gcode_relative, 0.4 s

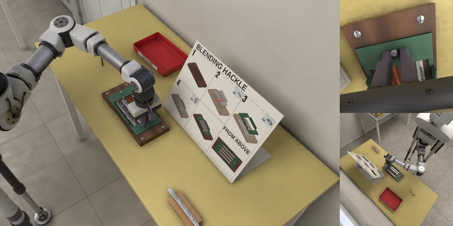R 655 -165 41, 0 1 -100, -100 1 0, 14. Base. Camera 298 -818 1008, 37 51 -78, 81 -58 0

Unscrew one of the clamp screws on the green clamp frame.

G91 G1 X0.6 Y-2.6 Z-0.1 A0.0 B0.0 C0.0 S13.4
M100 (base) -0.3 0.1 0.0
